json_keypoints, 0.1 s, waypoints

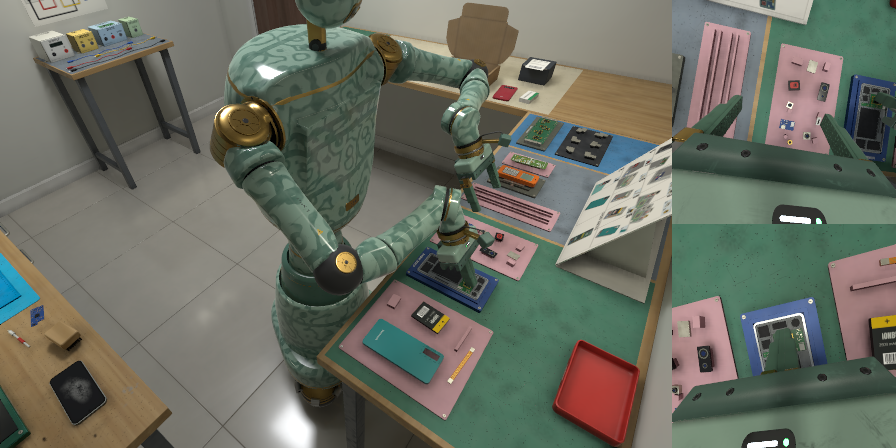R 497 -6 27, 47 0 -88, -1 -100 0, 0. L 427 213 109, 50 -1 -86, -4 -100 -2, 110. Base. Camera 629 -642 752, -48 57 -67, 79 61 -4
{"right": {"points": [440.8, -5.6, 133.2, 496.8, 4.2, 27.1, 496.7, -15.7, 27.0]}, "left": {"points": [366.4, 214.1, 212.9, 424.0, 148.5, 108.0, 429.4, 278.4, 110.4]}, "base": [0.0, 0.0, 0.000]}

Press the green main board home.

{"right": {"points": [442.1, -6.0, 119.6, 496.4, 4.1, 12.6, 496.4, -16.0, 12.6]}, "left": {"points": [367.8, 214.5, 212.2, 425.2, 148.9, 107.2, 430.6, 278.7, 109.5]}, "base": [0.2, 0.2, 0.001]}
